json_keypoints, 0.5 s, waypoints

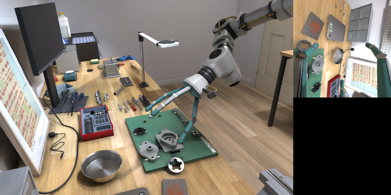R 605 -224 207, 82 11 -57, 55 -42 72, 175, tips 0 -96 200, 83 48 200, -83 48 200. Base. Camera 834 381 605, -26 -86 -43, -95 32 -5
{"arm": {"points": [506.6, -236.7, 274.7, 550.8, -183.1, 136.6, 658.6, -265.2, 276.8], "thumb": [0.0, -96.2, 199.6], "index": [83.2, 48.0, 199.6], "middle": [-83.2, 48.0, 199.6]}, "base": [0.0, 0.0, 0.000]}

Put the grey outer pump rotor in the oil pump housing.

{"arm": {"points": [478.7, -271.1, 246.6, 526.7, -204.4, 115.7, 588.0, -369.6, 199.0], "index": [83.2, 47.9, 199.6]}}
